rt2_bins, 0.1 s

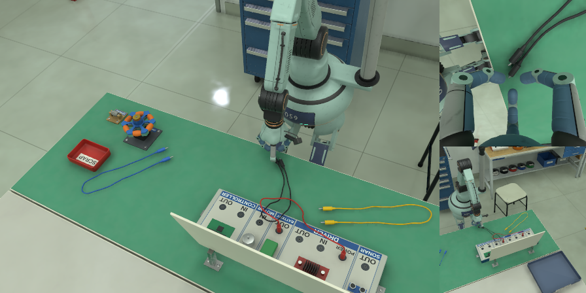R 311 25 33, 1 0 -100, 77 -64 0, 28, tips 0 -22 132, 19 11 133, -19 11 133. Base. Camera 1199 421 1191, -54 -38 -75, -48 87 -9

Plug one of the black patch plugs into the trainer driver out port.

0 129 129 122 128 128 124 205 128 128 128 128 128 128 128 128 128 128 128 128
